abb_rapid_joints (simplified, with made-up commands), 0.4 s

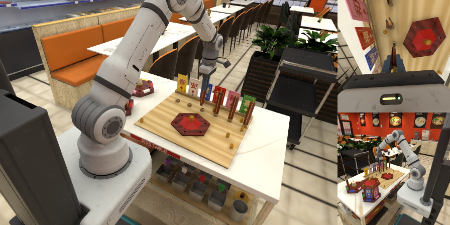R joints 12 37 91 0 52 82, 638 -118 1051, 1 0 -100, -100 6 -1, 13. Torso joints 606. Base. Camera -255 -366 1528, 73 36 -58, 48 -88 6
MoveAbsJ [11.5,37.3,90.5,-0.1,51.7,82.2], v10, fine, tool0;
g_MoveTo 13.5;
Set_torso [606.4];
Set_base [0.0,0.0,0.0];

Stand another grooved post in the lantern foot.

MoveAbsJ [1.9,33.8,95.3,-0.3,50.4,96.1], v300, fine, tool0;
g_MoveTo 6.5;
Set_base [-0.1,0.0,0.0];
